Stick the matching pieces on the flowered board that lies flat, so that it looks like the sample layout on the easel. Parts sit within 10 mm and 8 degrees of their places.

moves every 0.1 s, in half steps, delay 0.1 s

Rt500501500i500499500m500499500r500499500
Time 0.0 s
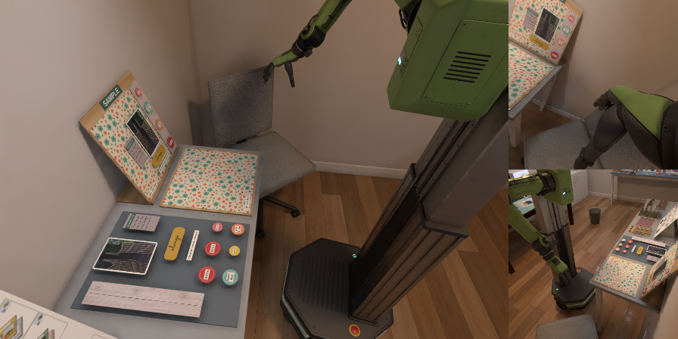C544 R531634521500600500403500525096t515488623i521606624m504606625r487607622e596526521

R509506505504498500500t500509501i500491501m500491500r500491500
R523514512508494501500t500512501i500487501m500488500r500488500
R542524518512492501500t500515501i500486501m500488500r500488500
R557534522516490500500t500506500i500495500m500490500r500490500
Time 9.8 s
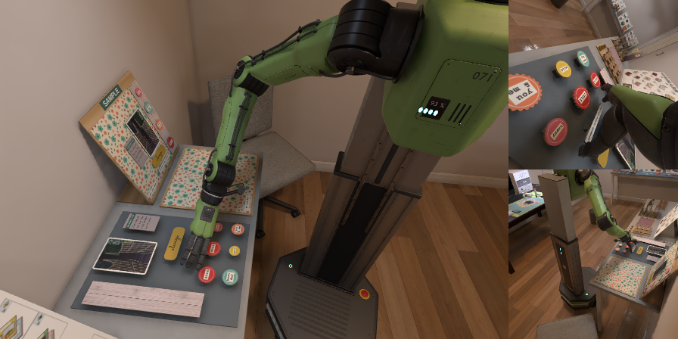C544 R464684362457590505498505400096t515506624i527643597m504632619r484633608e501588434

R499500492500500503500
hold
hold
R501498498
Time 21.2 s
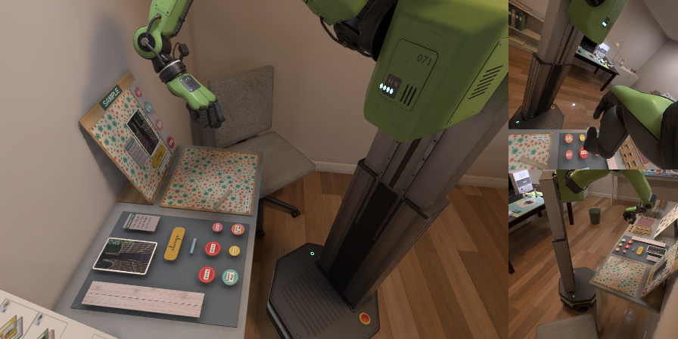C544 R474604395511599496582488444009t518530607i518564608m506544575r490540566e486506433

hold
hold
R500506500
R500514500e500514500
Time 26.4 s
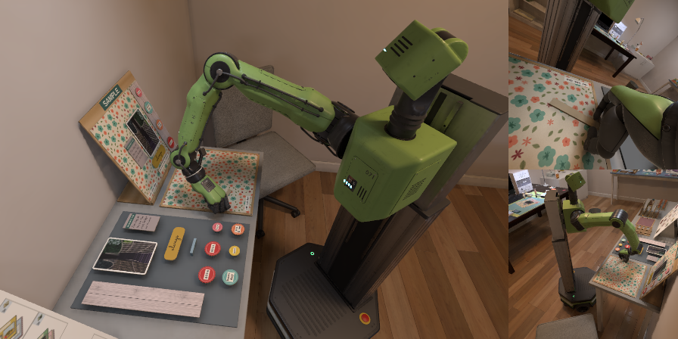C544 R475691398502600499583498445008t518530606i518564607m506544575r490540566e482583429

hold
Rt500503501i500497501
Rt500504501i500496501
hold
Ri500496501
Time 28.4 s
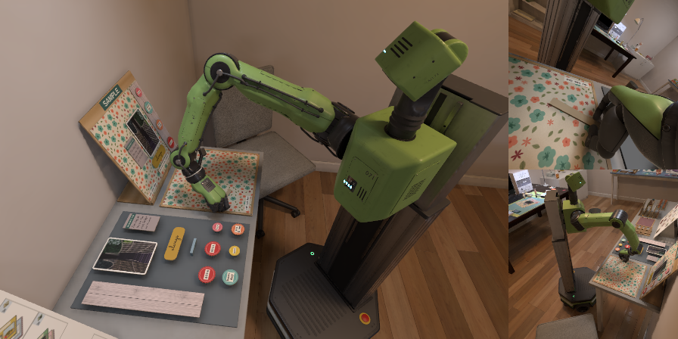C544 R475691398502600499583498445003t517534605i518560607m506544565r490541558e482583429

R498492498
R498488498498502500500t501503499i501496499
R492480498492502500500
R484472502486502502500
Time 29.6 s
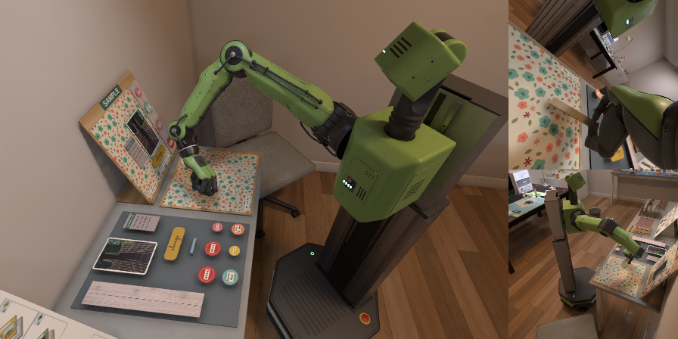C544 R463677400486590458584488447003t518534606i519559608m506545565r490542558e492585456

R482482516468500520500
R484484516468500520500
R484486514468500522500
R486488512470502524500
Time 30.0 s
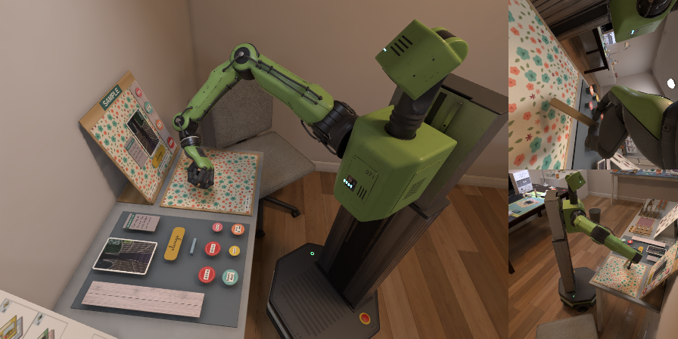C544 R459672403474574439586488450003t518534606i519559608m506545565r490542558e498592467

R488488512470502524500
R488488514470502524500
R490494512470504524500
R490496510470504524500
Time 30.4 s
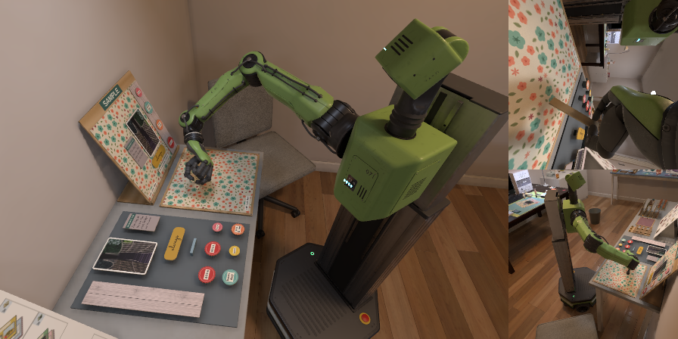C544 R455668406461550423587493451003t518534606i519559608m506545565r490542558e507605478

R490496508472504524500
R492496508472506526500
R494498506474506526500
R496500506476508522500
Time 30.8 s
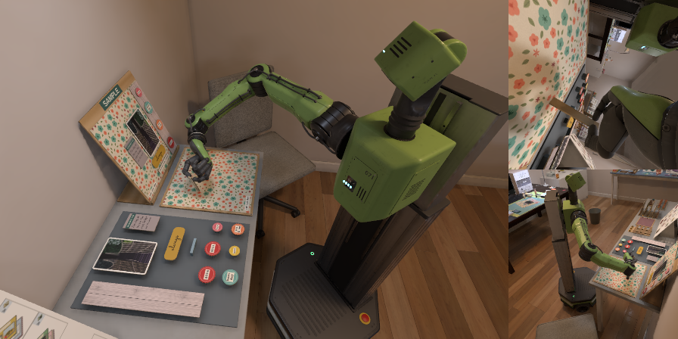C544 R453667407451525417586497449003t518534606i519559608m506545565r490542558e513618482

R498500504486504514500
hold
hold
hold
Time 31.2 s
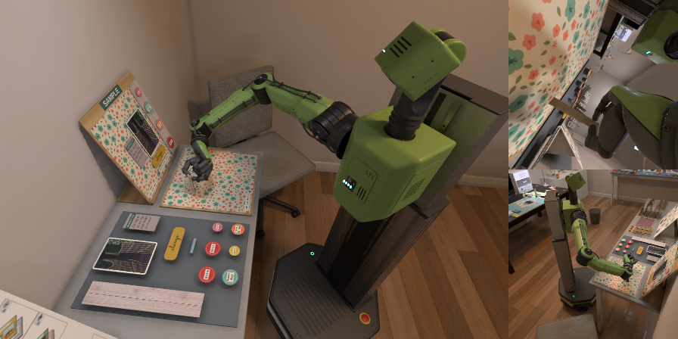C544 R452666408447514416585500447003t518534606i519559608m506545565r490542558e515622483

hold
hold
R500496498e502496500
R500486498e502488500
R500476500e502476500
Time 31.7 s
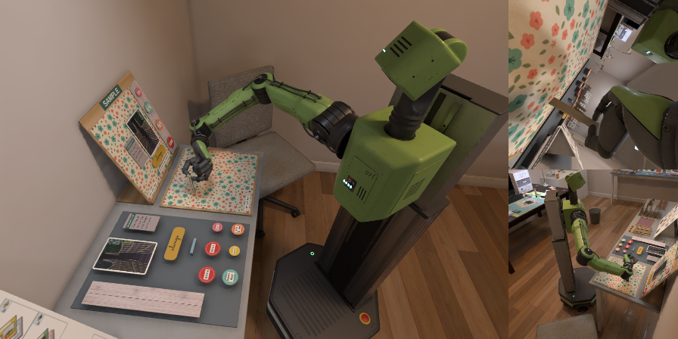C544 R452665408447514416585500447003t518534606i519559608m506545565r490542558e515621483

R502468500e502468500
R502462500e502462500
R502454500e500458500
R500446500e498454500
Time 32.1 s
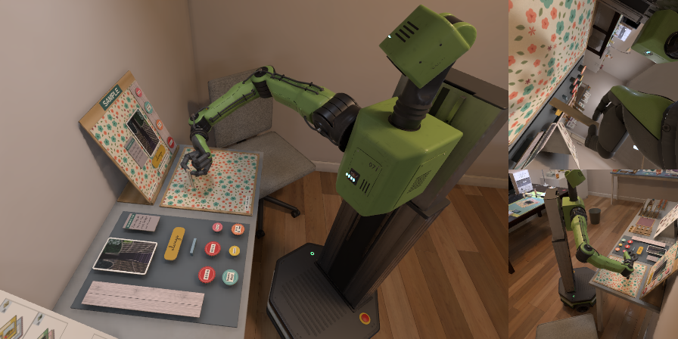C544 R452657408448514416585500447003t518534606i519559608m506545565r490542558e515613483

R500444500e498452500
R502448500500502500500e500454500
R502454500e500456500
R502452500e500454500
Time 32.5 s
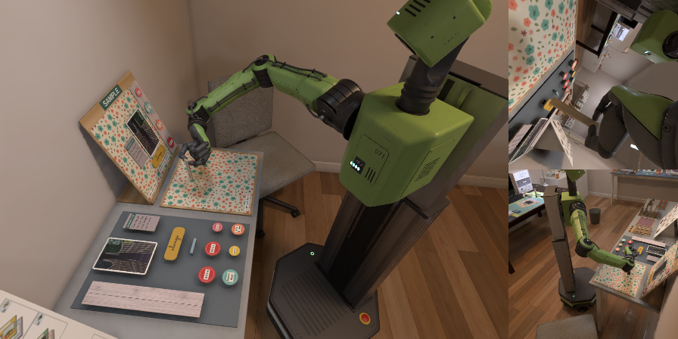C544 R452646408448514416585499447003t518534606i519559608m506545565r490542558e515603483

R504452500e500454500
R504452500e500454500
R504452500e500454500
R502452500e500454500
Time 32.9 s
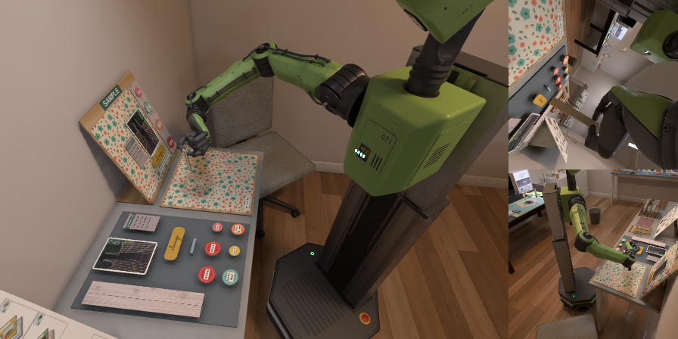C544 R452636408448513416585499447003t518534606i519559608m506545565r490542558e515593483

R502452500e500454500
R502452500e500454500
R502452500e500454500
R502450500e498452500
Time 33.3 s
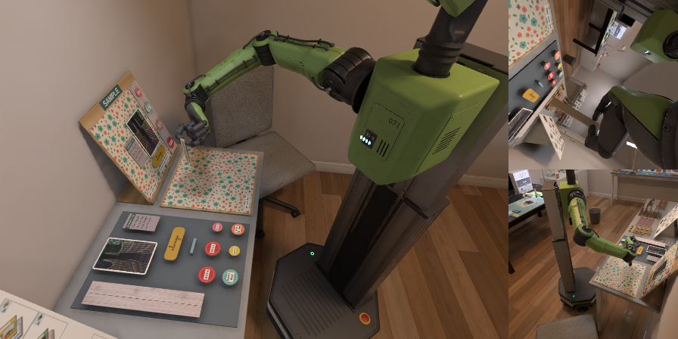C544 R452626408448514416585499447003t518534606i519559608m506545565r490542558e515583483

R502450500e500454500
R502452500e500454500
R502452500e500454500
R504452500e500454500
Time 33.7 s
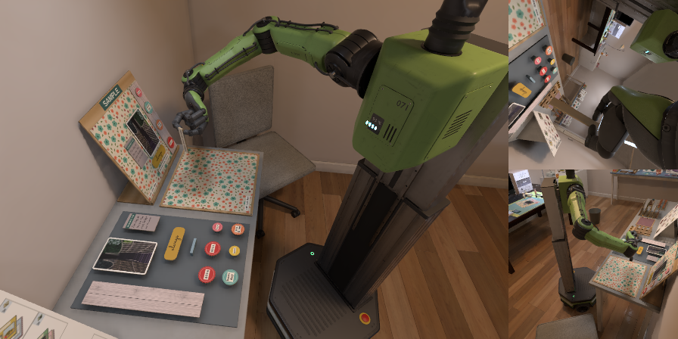C544 R452616408448514416585499447003t518534606i519559608m506545565r490542558e515573483

R504452500e500454500
R502452500e500454500
R502452500e500454500
R502454500e500454500
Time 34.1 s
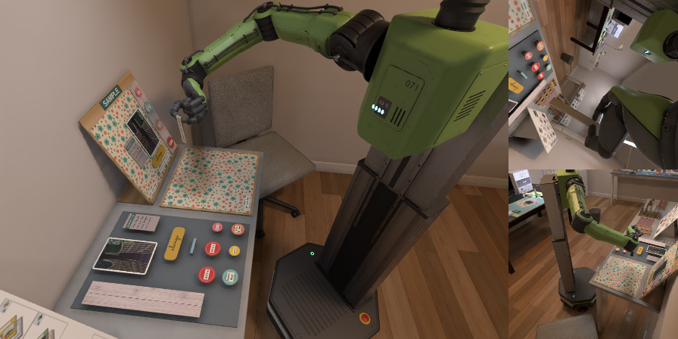C544 R452607408448514416585499447003t518534606i519559608m506545565r490542558e515566483

R502458500e500456500
R502466500e502460500
R502476500e502472500
R500486500e500486500
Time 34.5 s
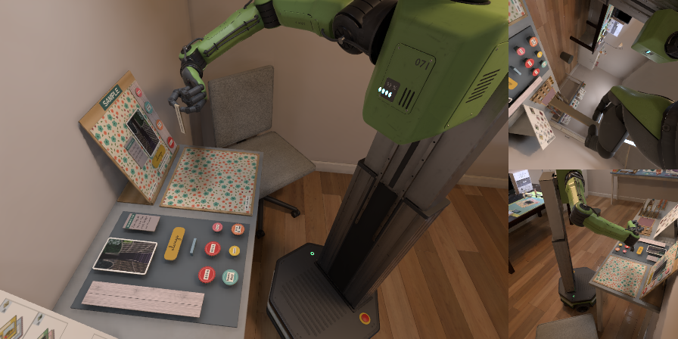C544 R452599408447514416584500446003t518534606i519559608m506545565r490542558e515556483

hold
hold
hold
hold
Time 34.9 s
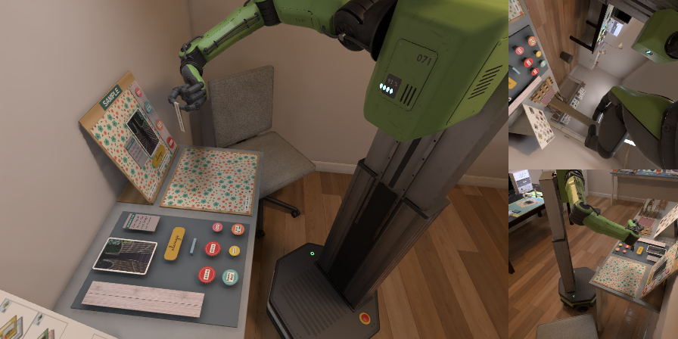C544 R452599408447514416584500446003t518534606i519559608m506545565r490542558e515555483

hold
B501500494
B505500481
B509500463
R500500502 B512499448
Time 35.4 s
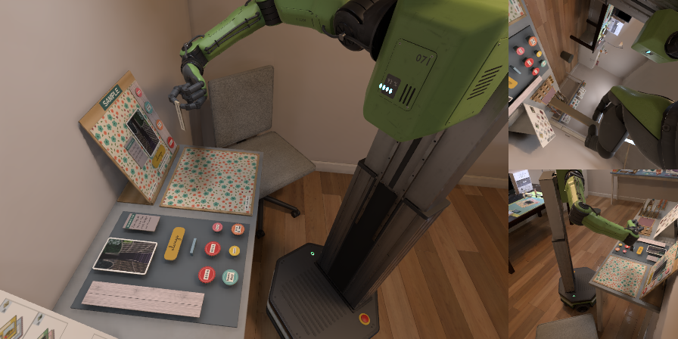C544 R452598410445514417583500445003t518534606i519559608m506545565r490542558e516555484

B514499437
R500500504 B516499431
B517499431
B516499435
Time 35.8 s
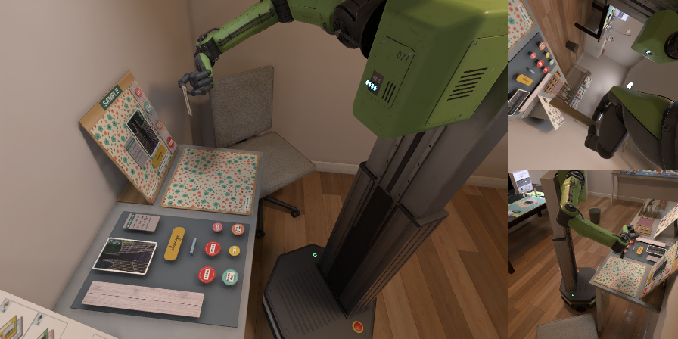C544 R453598433432514428573500431003t518534606i519559608m506545565r490542558e529555494

B513499445
B510500458
R501498497 B506500476
hold
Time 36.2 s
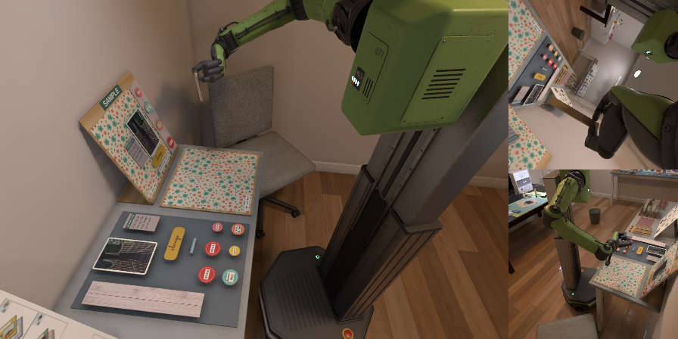C544 R458599454421514440560500420003t518534606i519559608m506545565r490542558e543555501

R500498494
hold
hold
hold
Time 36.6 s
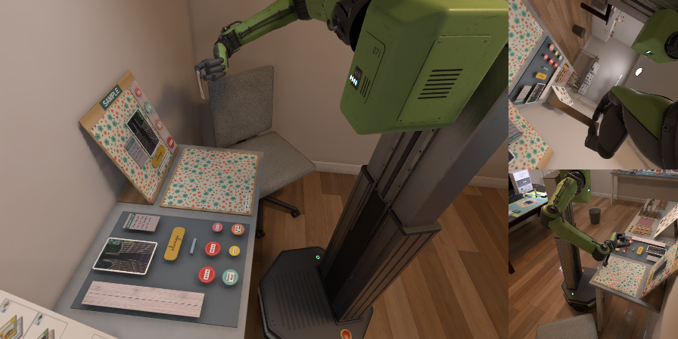C544 R459598455420514441559500419003t518534606i519559608m506545565r490542558e545555502

R498520494497510503500
R498542488495520508500
R498556484492528512500
R498560484492530512500t500503499i500496498
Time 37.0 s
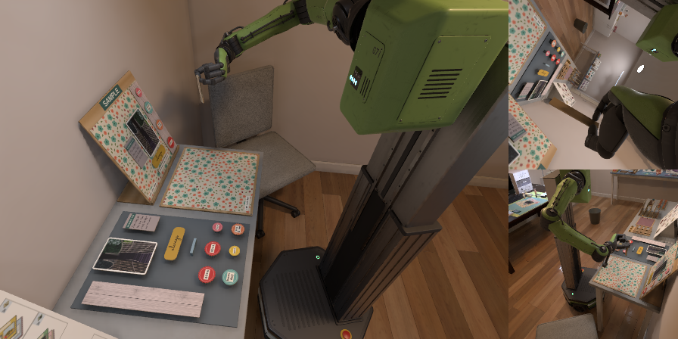C544 R458604453415509449552500414003t518534606i519559608m506545565r490542558e549564501

R497562482493534511500
R497562482496534508500
R499562481498534505500
R502562482497534503500
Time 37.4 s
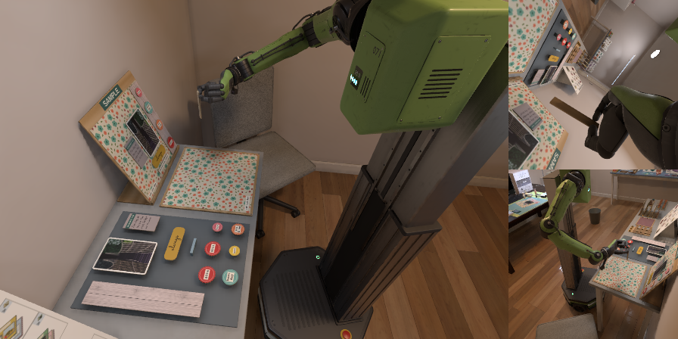C544 R457616451404500471529498404003t518534606i518558607m506545565r490542558e559581495

R503562480497534503500
R503562480498534501500
R507566478499534498500
R509568478500534496500
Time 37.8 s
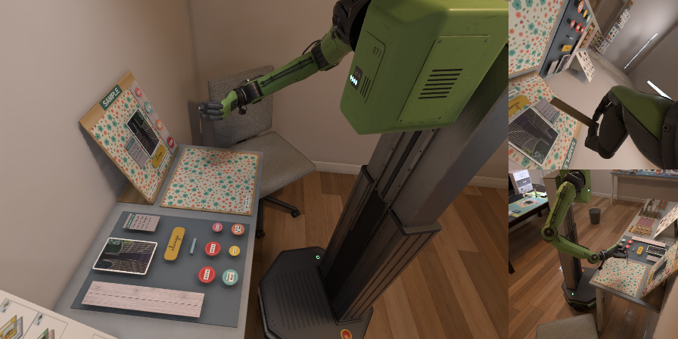C544 R457629448400498496504497400003t518534606i518558607m506545565r490542558e569597484

R508572476502534493500
R509578473501534491500
R509584473500532489500
R508586471500528489500
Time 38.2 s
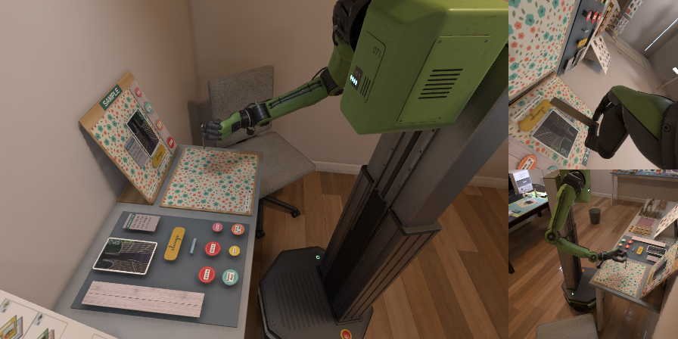C544 R459646444402502521479497402003t518534606i518558607m506545565r490542558e576612466

R506578476501522491500
R506568481501516491500
R503552490500510494500
R503538497499506498500
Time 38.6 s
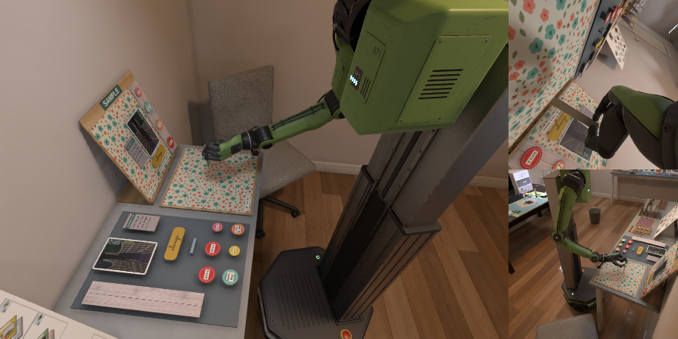C544 R460660440406508534466499406003t518534606i518558607m506545565r490542558e577618454

R502520499
hold
R500500500499500498500
hold
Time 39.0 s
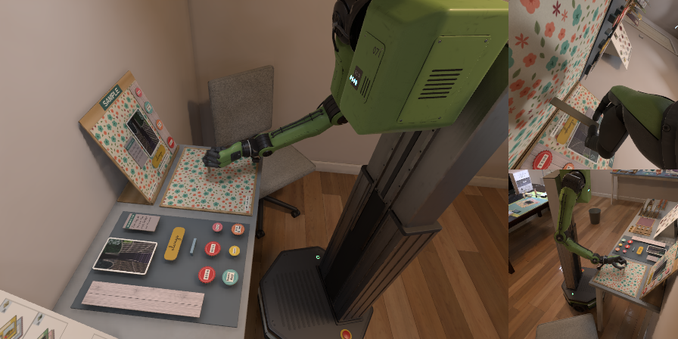C544 R461666439407508537463499407003t518534606i518558607m506545565r490542558e576620450

hold
R500504500
R500510500
R500512500500502500500
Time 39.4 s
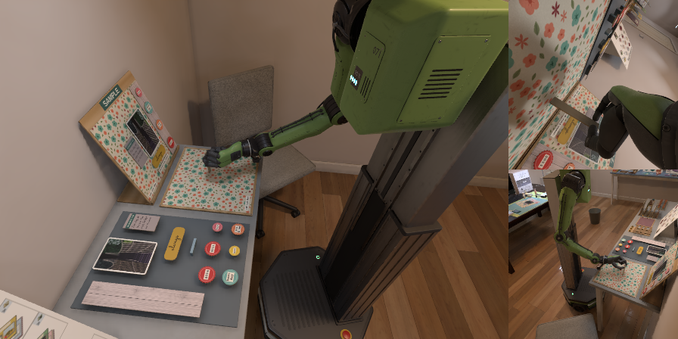C544 R461666439408509537463499407003t518534606i518558607m506545565r490542558e575620450

R502510499
R503506497
R507504497
R513504495
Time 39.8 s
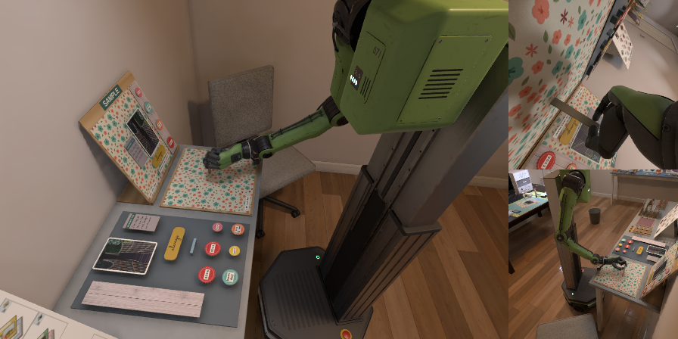C544 R461668439408509538462499407003t517534606i518558607m506545565r490542558e575621449

R517502494500498500500
R519502493
R521502492
R524504491499500496500t502504498
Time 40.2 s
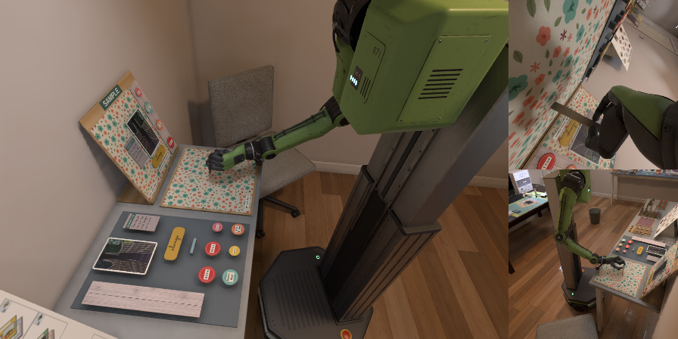C544 R465668438408509537463499407003t517534606i518558607m506545565r490542558e578620449

R526506490497500493500
R526508488497502493500
R524508489496502491500
R526512488496502489500
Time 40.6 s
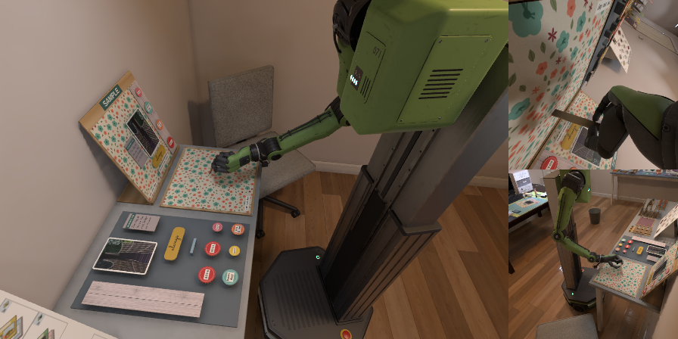C544 R469670436408513537463500407003t518533606i518558607m506545565r490542558e582620448

R526514488495504487500
R525516486493504486500
R523518487493506486500
R520522486492506484500
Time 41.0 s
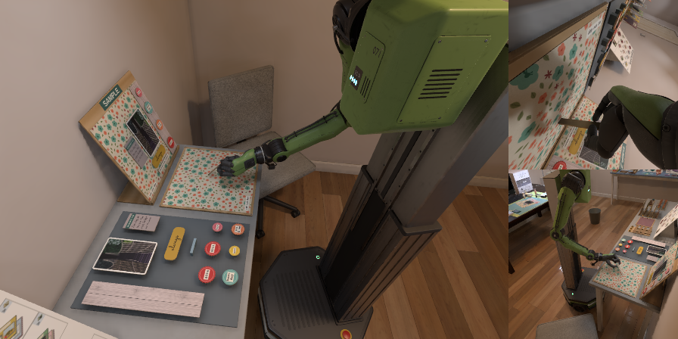C544 R475674433411525539460499409003t519534606i518558607m506545565r490542558e588619446

R518524487493508481500
R514524486491508482500
R512524487491508482500
R509522490492508484500
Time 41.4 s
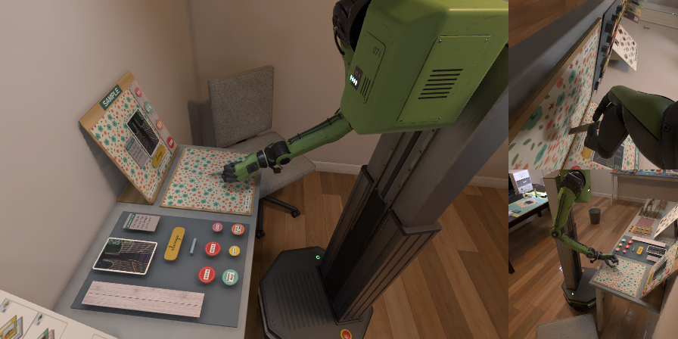C544 R479679430417536542455500411003t519534606i518558607m506545565r490542558e589619443

R505518492493506486500t499502500i500498500
R502514495494506489500t499500501i500500501m500500501r500500501
R500510496495504493500m500500502
Rt499500500i500499500r500499502
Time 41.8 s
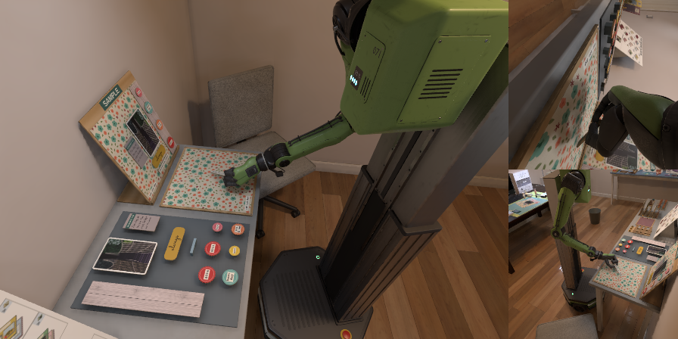C544 R480683429423547543451500413000t518537605i519555607m506545565r490542558e589620440

Rt500501500m500499502
R502500499
Rt500501500i500499500m500500501r500500501
R502500499499500498500
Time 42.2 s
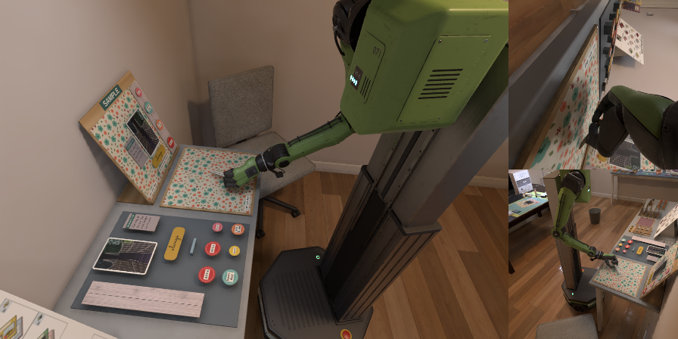C544 R481684428424548544450499413000t518538606i519555607m506543567r490541560e589620440

R499506498498502494500t500501500i500499500
R500514496495504491500i500499500
R500516494495506491500
R500516494494506489500t500501500i500499500
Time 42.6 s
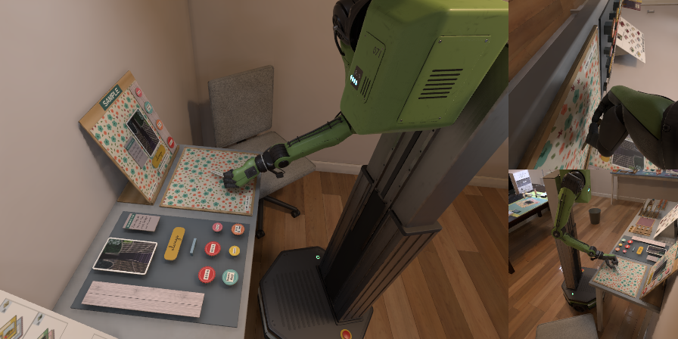C544 R481685428427552544448500414000t518538606i519554607m506544568r490541560e589620439

R499512496495504491500
R497510499496504495500i500499500
Rt500501500
Ri500499500
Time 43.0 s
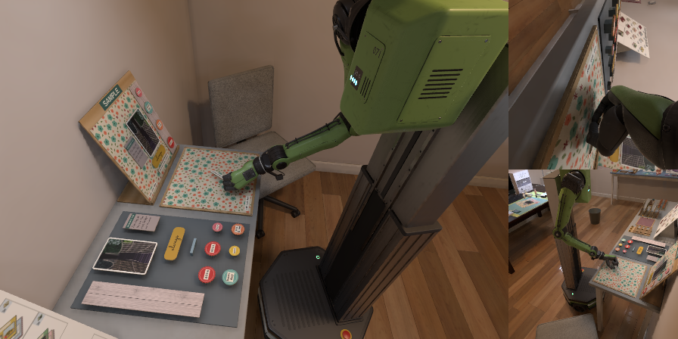C544 R481689427431557545445500416000t518539606i519553607m506544568r490541560e587621438

hold
Rt500501499i500498499
hold
Rt500498500i500502500m500500502r500500501
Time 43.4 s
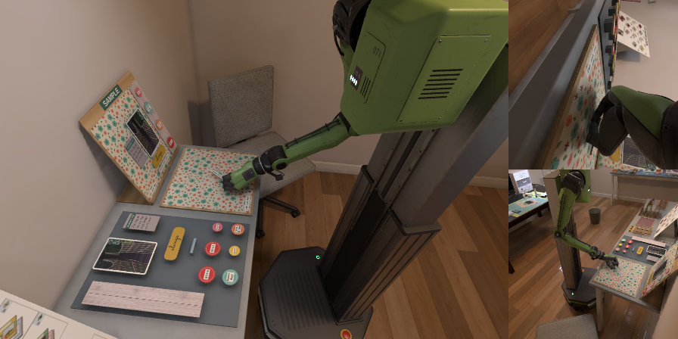C544 R481689427431557545445499416000t518540606i519553607m506544568r490541560e587621438

Rt500492502i499509501m500499504r500499504
Rt499489502i498513501m500499504r500499505
Rt499491499i498511500m500499504r500499504
Rt499491500i499506500m500500502r500500502
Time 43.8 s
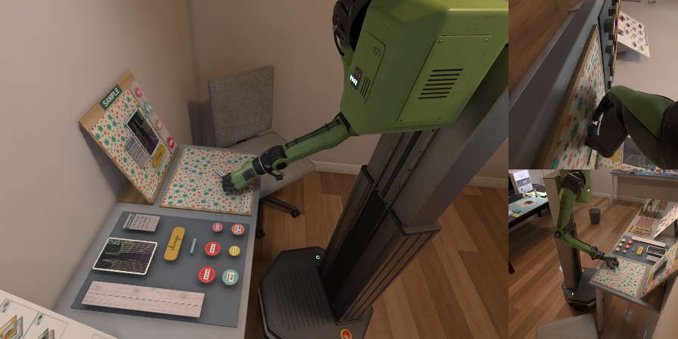C544 R481689427431557545445499416007t517531607i518563608m507543572r490540565e587621438

Rm500501502
Rt500495501
hold
Rt500499500
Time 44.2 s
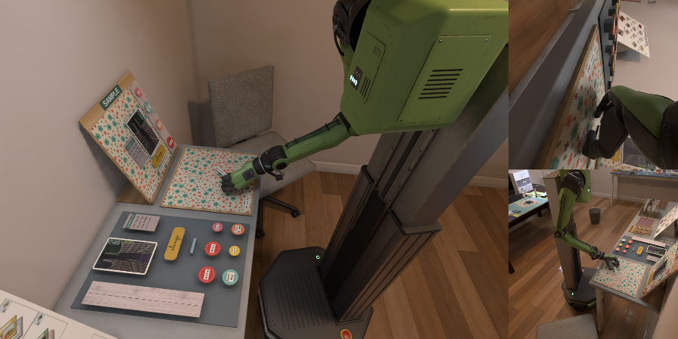C544 R481689427431557545445499416017t517524607i517567608m507544574r490540566e587621438

Rt500501499
Rt500502499
Rt500503499
hold
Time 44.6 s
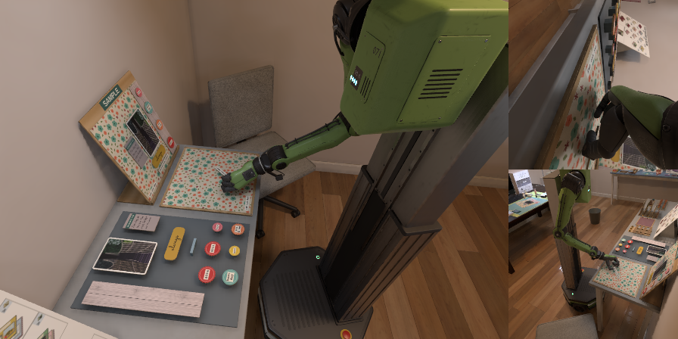C544 R481689427431557545445499416016t517524606i517567608m507544574r490540566e587621438

Rt500502500
hold
hold
R499500498492506490500
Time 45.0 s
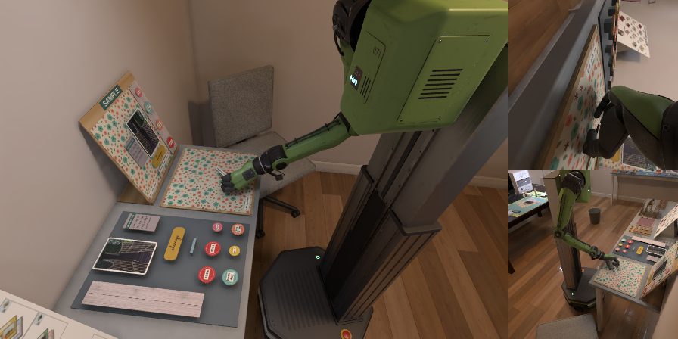C544 R481689427431557545445499416013t517527606i517567608m507544574r490540566e587621438

R499500498483514483500
R497500499478520481500
R498500501476522481500t500500501
R498500501476522481500
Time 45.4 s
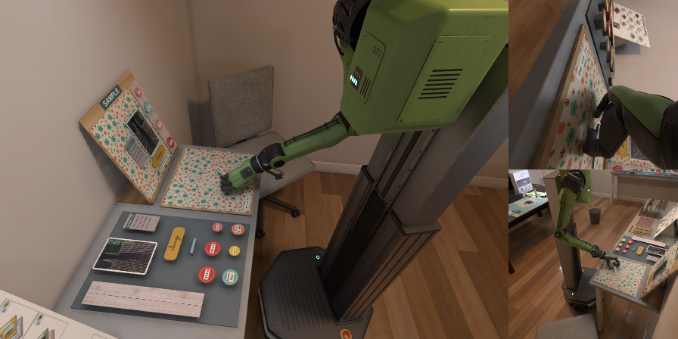C544 R481689427443570543437496423013t517527606i517567608m507544574r490540566e586622438

R498500501477524483500
R499500503477524483500t501500500
R499502503475524486500
R499502503476526488500
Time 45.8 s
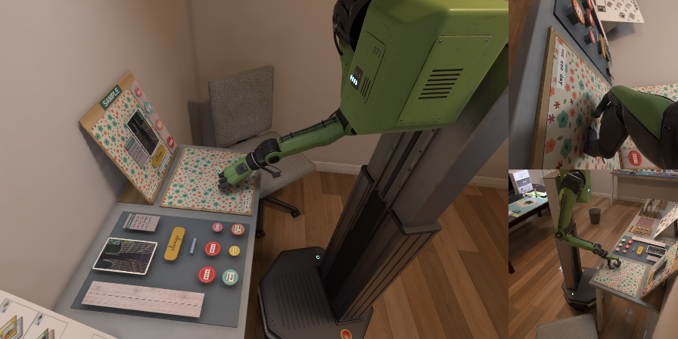C544 R481690427458582539425493434013t517527607i517567608m507544574r490540566e584622439

R499502503476526488500
R499502503477526489500
R499502503479526489500
R498502505479528489500
